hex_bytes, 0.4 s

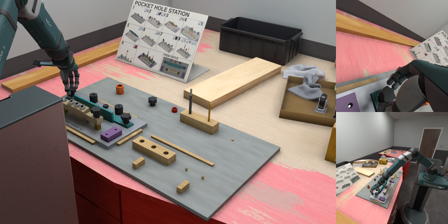R -358 705 1388, 0 100 1, 13 -1 99, 41, tips 15 19 124, 24 75 125, 6 75 126. Base. Camera 779, 1 50 87, 100 -1 0

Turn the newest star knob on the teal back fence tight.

7FB8197F280680B7F7925800800800800800800800800800800800800
